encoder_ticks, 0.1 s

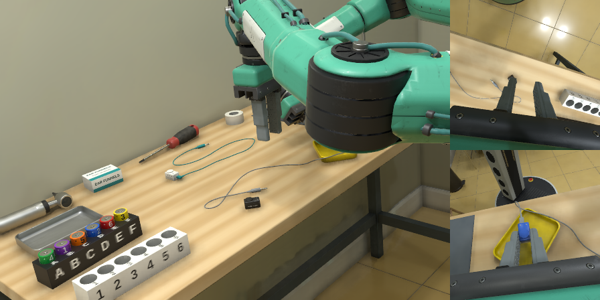R joints 100 77 -118 98 135 -94 62, 407 -415 40, -53 56 -63, 73 68 -1, 17. L joints 97 1 -83 81 95 -98 44, 551 -126 177, 1 0 -100, 60 80 1, 28. Torso joints 522. Camera 588 832 531, 4 -93 -37, -99 1 -14
3190,2922,700,3165,3587,973,2753,17,3154,2056,1103,2968,3131,937,2546,28,522

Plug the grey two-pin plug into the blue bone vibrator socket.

3186,2923,700,3166,3585,980,2751,0,3154,2056,1103,2968,3131,937,2546,28,522
